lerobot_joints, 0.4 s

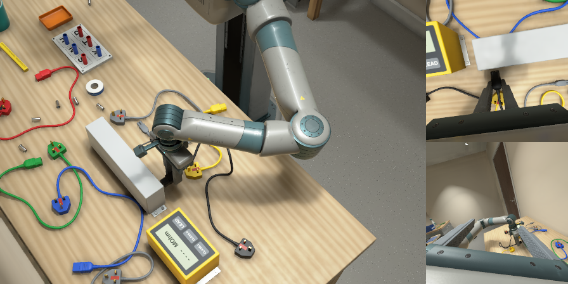R joints 78 16 -32 141 -104 69 65, 369 100 1289, 12 98 -16, 88 -18 -44, 128. L joints 57 71 -55 117 82 -98 -134, 490 433 856, 0 0 -100, 6 -100 0, 24. Torso joints 638. Camera 853 1089 2156, -33 -44 -83, -81 59 1
{"right_j1.pos": 78.2, "right_j2.pos": 16.1, "right_j3.pos": -31.8, "right_j4.pos": 140.8, "right_j5.pos": -104.5, "right_j6.pos": 69.3, "right_j7.pos": 65.2, "right_grip.pos": 100, "left_j1.pos": 56.7, "left_j2.pos": 70.7, "left_j3.pos": -55.2, "left_j4.pos": 117.2, "left_j5.pos": 82.1, "left_j6.pos": -97.5, "left_j7.pos": -133.8, "left_grip.pos": 19, "t1.pos": 638.1}

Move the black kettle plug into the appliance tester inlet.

{"right_j1.pos": 78.2, "right_j2.pos": 16.0, "right_j3.pos": -31.9, "right_j4.pos": 140.8, "right_j5.pos": -104.5, "right_j6.pos": 69.3, "right_j7.pos": 65.2, "right_grip.pos": 100, "left_j1.pos": 56.1, "left_j2.pos": 74.9, "left_j3.pos": -54.2, "left_j4.pos": 115.2, "left_j5.pos": 83.7, "left_j6.pos": -96.2, "left_j7.pos": -139.4, "left_grip.pos": 0, "t1.pos": 638.1}
